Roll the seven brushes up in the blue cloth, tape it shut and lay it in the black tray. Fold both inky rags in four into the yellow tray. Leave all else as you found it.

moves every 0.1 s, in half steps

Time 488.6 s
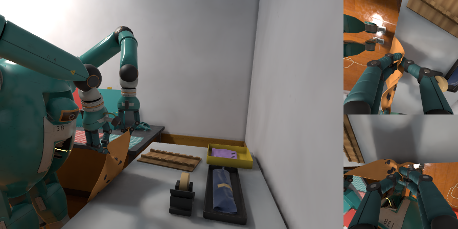C509 R450556419506593537468537413000t500493646i512505648m488500646e396475348 L460556472499600505600501501000t500505646i512495647m488495648e442453528

R550516493 L550516493
R552516492 L550516493
R549518491 L548518494
R549518491 L549518491
R550518493e531512518 L549518491
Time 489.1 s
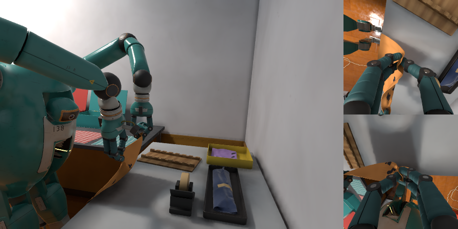C509 R462560417506593537468537413000t500493646i512505648m488500646e404479351 L472560470499600505600501501000t500505646i512495647m488495648e448461526

R550518493e532512520 L548518494
R549518491e529518517 L548518494
R547518492e529520517 L548516494502498499500
R546516493e527518518 L546516493
R545518491e527522518 L544518494
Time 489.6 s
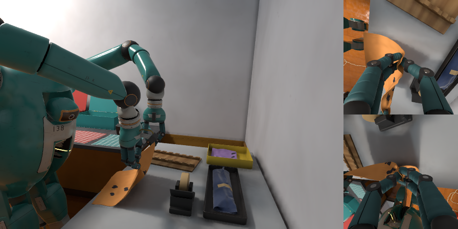C509 R477565415506593537468537413000t500493646i512505648m488500646e413484356 L486565468499600506600501501000t500505646i512495647m488495648e452470521

R546514493e525520519 L544514494
R544516494e525520519 L542516494
R539518494e525522519 L539518494
R537514493e522520518 L539514494
R533510495e517516516 L533510495
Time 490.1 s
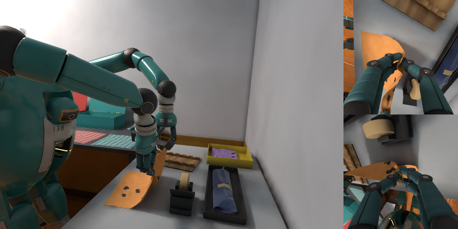C509 R488569413506593537468537413000t500493646i512505648m488500646e419490361 L497569466500600506600500501000t500505646i512495647m488495648e455478517

R525512496e516516514 L525510496
R519506497e512510510 L519506497
R513502498e508506507 L513504498
R506502499e504504504
Re501500502
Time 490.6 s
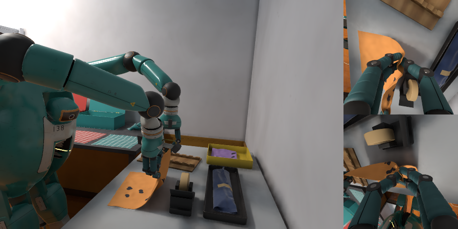C509 R492570412506593537468537413000t500493646i512505648m488500646e422492364 L501570466500600505600500501000t500505646i512495647m488495648e456482515

L500500500
hold
hold
hold
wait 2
R496502500 L494502501499500498500
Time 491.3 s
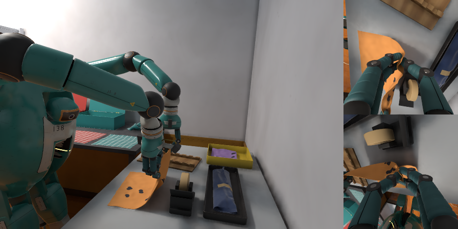C509 R492570412506593537468537413000t500493646i512505648m488500646e422492364 L500571466500600505600500501000t500505646i512495647m488495648e456482515

R487504502500498500500 L487504502
R478508505502496499500 L478508505500500496500
R471512508502496499500 L470512506501502493500
R466514508499496498500 L462514508500502491500
R462516508499496498500 L459514507499502489500
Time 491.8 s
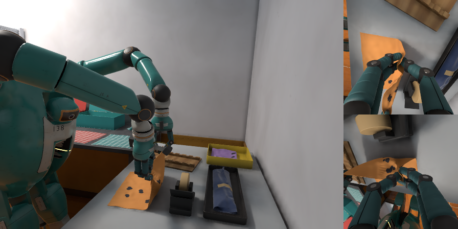C509 R485573414506593537471537412000t500493646i512505648m488500646e419492361 L493573467506600505600494500000t500505646i512495647m488495648e454477518

R460516509499494498500 L457518508499502489500
R459518507499494498500 L456518506500502491500
R460520509501494497500 L457520508500502491500
R462522508501494497500e488494490 L458522510499502489500
R462522508499494498500 L458524510499502489500e493484495
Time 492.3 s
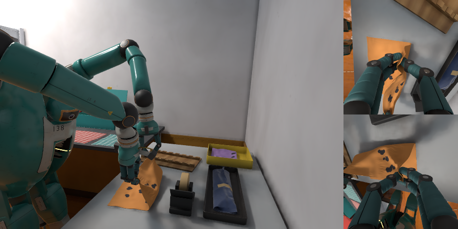C509 R475578416506593537476537410000t500493646i512505648m488500646e415491357 L483578470515599505599485498000t500505646i512495647m488495648e451469517

R463520507499494498500 L461522506498502487500e497494499
R462526508499494498500 L460526509498502487500e499500498
R466522508501494497500 L462522508498504487500e497500495
R465526506499494498500 L463524507499504489500e503508496
R468526507499494498500 L465526506499502489500e510518502
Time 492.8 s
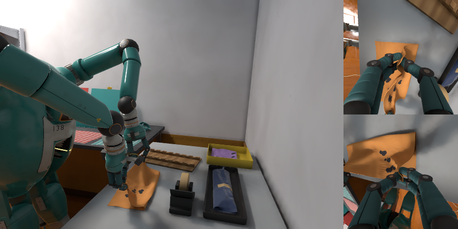C509 R464585418506593537483537409000t500493646i512505648m488500646e413491355 L472585472527596502596473495000t500505646i512495647m488495648e451469516

R472522507501494497500 L470524506499502489500e513522507
R474522506 L474522506498504487500
R479518506499496498500 L478520505499504489500
R480522505499494498500 L478522505500502491500
R487522505 L486522503499502494500
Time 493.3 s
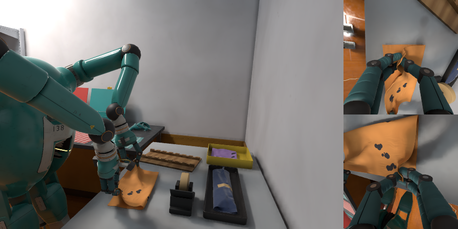C509 R458591420506593537488537408000t500493646i512505648m488500646e413492354 L465591474536593501593464493000t500505646i512495647m488495648e453474515

R493520504 L492522502498502496500
R498518501 L498520501499500498500
R500516500 L501516502
R500512500 L503512501
R502508499 L503508501e504514504
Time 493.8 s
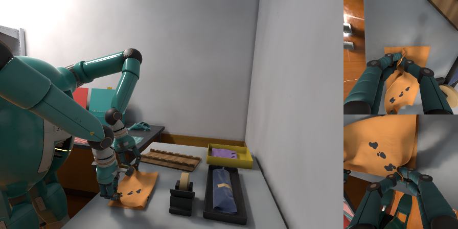C509 R457595420506593537488538408000t500493646i512505648m488500646e414495355 L465596474537593500593463493000t500505646i512495647m488495648e455479515

L500504500e505510506
hold
hold
hold
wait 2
R502502499 L500502500
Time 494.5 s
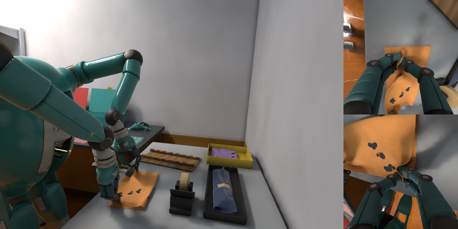C509 R458595420506593537488538408000t500493646i512505648m488500646e414495355 L465596474537593500593463493000t500505646i512495647m488495648e455480516

R506502499
R506502499 L501502502
R506502499 L501502502
R506502499
R505500497
